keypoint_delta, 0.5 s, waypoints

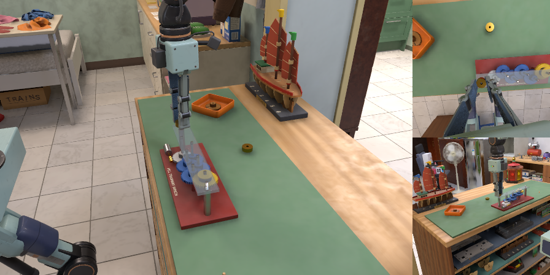R -67 355 694, 0 100 0, 44 0 -90, 24. Base. Camera 465, -1 51 86, 100 2 0

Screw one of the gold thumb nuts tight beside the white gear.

R500500500491500516508500484 B500500500
